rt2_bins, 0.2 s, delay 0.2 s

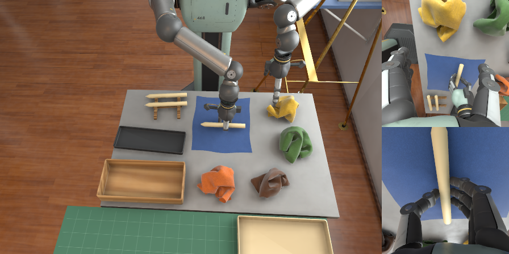R 569 65 810, -1 0 -100, -100 2 1, 16, tips 0 -18 144, 23 16 147, 0 16 146, -23 15 146. L 483 253 975, 1 0 -100, 100 0 1, 126, tips 0 76 145, 23 -74 147, 0 -74 147, -23 -74 147. Base. Camera 1269 -16 1870, -54 -6 -84, -5 100 -4

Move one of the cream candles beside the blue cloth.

0 127 128 126 128 128 128 252 128 128 128 128 128 128 128 128 128 128 128 128 128 128 128 128 128 128 0 128 128 128 128 128 128 128 128 128 128 128 128 128 128 128
